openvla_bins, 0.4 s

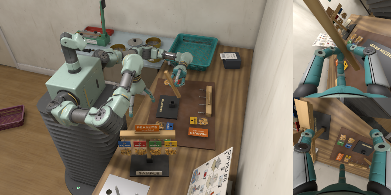R -47 27 1279, 5 74 67, 31 -65 69, 142, tips 0 -82 147, 71 41 147, -71 41 147. L 168 -78 1567, -37 74 -57, -82 3 57, 12, tips 0 21 146, 5 -9 142, -6 -9 141. Base. Camera 1950, -5 -74 -68

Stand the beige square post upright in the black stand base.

128 128 128 128 128 128 255 128 128 128 128 128 128 128 128 128 122 135 120 122 76 147 0 128 128 128 128 128 128 128 128 128 128 128 128
